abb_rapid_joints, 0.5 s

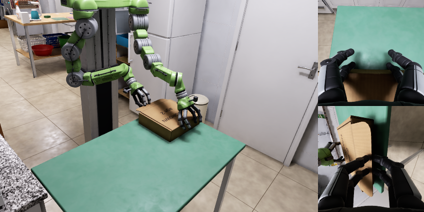R joints -49 -35 24 118 117 85 25, 420 -39 62, 79 0 -61, -61 1 -79, 6, tips 18 -11 147, 18 11 147, -18 11 146, -18 -12 146. L joints -22 34 26 38 8 -77 135, 749 -11 72, 57 0 -82, -1 -100 0, 79, tips 19 48 147, 18 -48 147, -18 -48 147, -18 48 147. Torso joints 743. Base. Camera 1304 -947 747, -57 67 -48, 73 68 7
T_ROB_R: MoveAbsJ [-48.6,-34.6,24.2,117.9,116.5,84.8,25.0], vmax, fine, tool0;
T_ROB_R: g_MoveTo 5.7;
T_ROB_R: Set_thumb [18.5,-10.6,146.7];
T_ROB_R: Set_index [18.4,11.1,146.8];
T_ROB_R: Set_middle [-18.4,11.0,146.5];
T_ROB_R: Set_ring [-18.4,-11.6,146.2];
T_ROB_L: MoveAbsJ [-21.7,33.7,26.1,37.6,8.1,-76.5,135.0], vmax, fine, tool0;
T_ROB_L: g_MoveTo 79.4;
T_ROB_L: Set_thumb [18.6,47.7,146.7];
T_ROB_L: Set_index [18.4,-47.6,146.6];
T_ROB_L: Set_middle [-18.4,-48.0,146.6];
T_ROB_L: Set_ring [-18.4,48.5,146.9];
Set_torso [742.8];
Set_base [0.0,0.0,0.0];

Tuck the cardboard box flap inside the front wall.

T_ROB_R: MoveAbsJ [-50.4,-34.3,20.2,116.0,112.4,77.2,34.4], vmax, fine, tool0;
T_ROB_R: g_MoveTo 4.8;
T_ROB_R: Set_thumb [18.5,-10.0,146.6];
T_ROB_R: Set_index [18.4,11.1,147.0];
T_ROB_R: Set_middle [-18.4,9.9,146.1];
T_ROB_R: Set_ring [-18.4,-9.1,147.1];
T_ROB_L: MoveAbsJ [-21.6,33.8,26.0,37.4,8.1,-76.5,135.0], vmax, fine, tool0;
T_ROB_L: g_MoveTo 79.8;
T_ROB_L: Set_thumb [18.6,47.9,146.7];
T_ROB_L: Set_index [18.4,-48.0,146.6];
T_ROB_L: Set_middle [-18.4,-48.8,146.5];
T_ROB_L: Set_ring [-18.4,48.3,147.0];
Set_base [-0.2,0.0,0.0];
